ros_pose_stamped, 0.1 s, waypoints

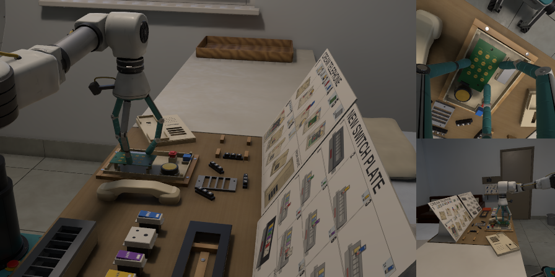R 493 -91 824, 0 0 -100, 0 100 0, 58, tips 0 -39 199, 27 20 199, -27 20 199. Camera 809 -1050 1295, -13 91 -40, 99 15 2
pose: {position: {x: 0.4932, y: -0.0909, z: 0.8238}, orientation: {x: 0.001, y: 1.000, z: 0.002, w: 0.000}}
gripper: {position: 0.0578}
thumb: {thumb_x: 0.0000, thumb_y: -0.0388, thumb_z: 0.1991}
index: {index_x: 0.0272, index_y: 0.0198, index_z: 0.1989}
middle: {middle_x: -0.0272, middle_y: 0.0196, middle_z: 0.1988}

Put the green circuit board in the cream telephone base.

pose: {position: {x: 0.4939, y: -0.0908, z: 0.8237}, orientation: {x: 0.001, y: 1.000, z: 0.000, w: 0.000}}
gripper: {position: 0.0436}
thumb: {thumb_x: 0.0000, thumb_y: -0.0294, thumb_z: 0.1977}
index: {index_x: 0.0224, index_y: 0.0133, index_z: 0.1977}
middle: {middle_x: -0.0229, middle_y: 0.0131, middle_z: 0.1976}
